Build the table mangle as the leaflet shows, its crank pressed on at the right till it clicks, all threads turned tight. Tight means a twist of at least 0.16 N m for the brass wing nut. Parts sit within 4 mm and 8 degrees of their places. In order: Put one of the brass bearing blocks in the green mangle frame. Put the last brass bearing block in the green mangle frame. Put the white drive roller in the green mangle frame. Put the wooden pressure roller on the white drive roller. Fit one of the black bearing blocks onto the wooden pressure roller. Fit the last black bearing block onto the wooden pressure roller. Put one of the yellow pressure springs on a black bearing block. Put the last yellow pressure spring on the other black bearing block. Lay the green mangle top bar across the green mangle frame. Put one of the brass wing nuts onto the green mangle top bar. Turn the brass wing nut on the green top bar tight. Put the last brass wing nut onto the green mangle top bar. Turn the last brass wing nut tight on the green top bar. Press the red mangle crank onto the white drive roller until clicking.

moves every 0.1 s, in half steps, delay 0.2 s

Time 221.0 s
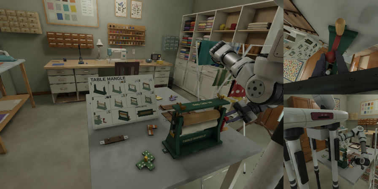C523 R618599405413549497531550419025e608513442

R488500495
R487500496
R486500494
R488500495
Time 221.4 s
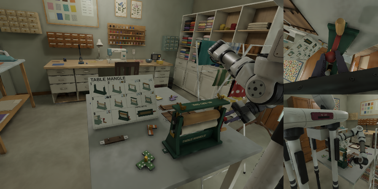C523 R615599404413549497531550419025e607512442

R488500495
R489498497
R488500495
R484500495
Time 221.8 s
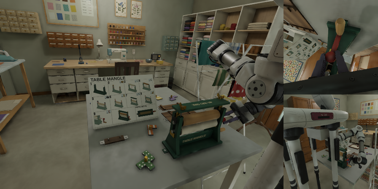C523 R613599404413549497531550420025e606512442

R483500493
hold
hold
R494500497
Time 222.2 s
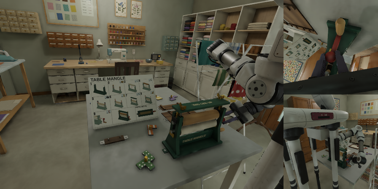C523 R612599403413550497531551420025e604511441

R500500500
R505500502
R511500503
hold
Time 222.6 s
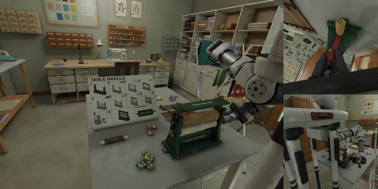C523 R612599403413550497532551420025e605511441

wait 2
R506500503500500500540
R506500503500500500540
R506500503500500500540
R506500503500500500540
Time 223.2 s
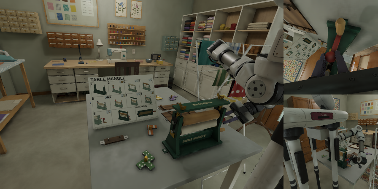C523 R613599403413549497531550420025e605512442

R506500503500500500540
R503500501500500500530
hold
hold
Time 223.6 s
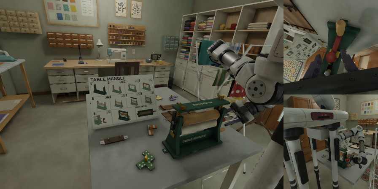C523 R614599404413549497531550420065e606512442

R504498500
R521488501
R538476500
R555464501
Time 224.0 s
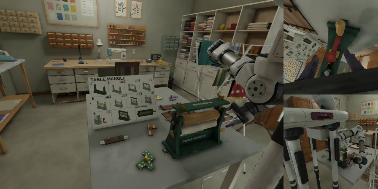C523 R614599404413549497532550420066e606512442

R559454501
R548446502
R535444502
R519448501
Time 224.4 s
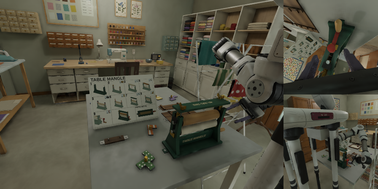C523 R625591404413549497532550420066e612509441

R509458500
R502474499
hold
hold
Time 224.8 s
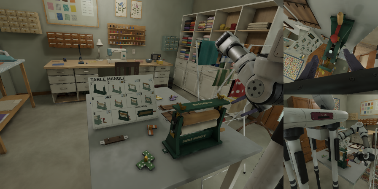C523 R629581404413550497532550420066e612502438

hold
hold
hold
hold
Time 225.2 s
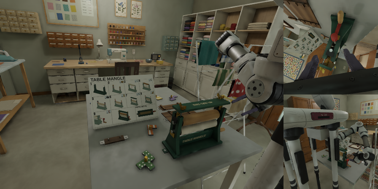C523 R629580404413549497532550420066e612501438

hold
hold
hold
hold
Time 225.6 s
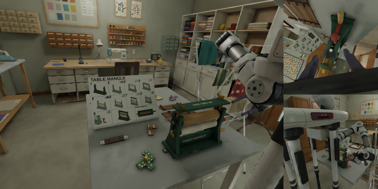C523 R629580404413549497532550420066e612501438

done
